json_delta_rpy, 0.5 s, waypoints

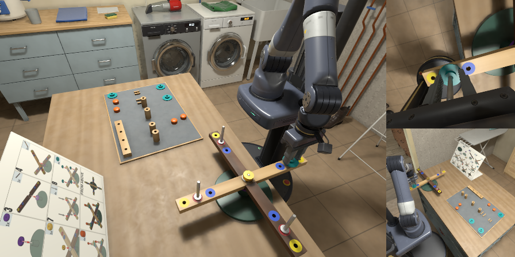R 244 401 110, 0 0 -100, 100 5 0, 34. Base. Camera 704 704 636, -27 -69 -67, -94 35 2

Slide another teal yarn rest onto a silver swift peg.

{"arm": {"position": {"x": 0.0, "y": 0.0, "z": 30.0}, "rotation": {"roll": 0.1, "pitch": 0.0, "yaw": 0.0}, "grip": 0.32}, "base": {"forward": 0.0, "left": -0.4, "turn_left": 0.0}}
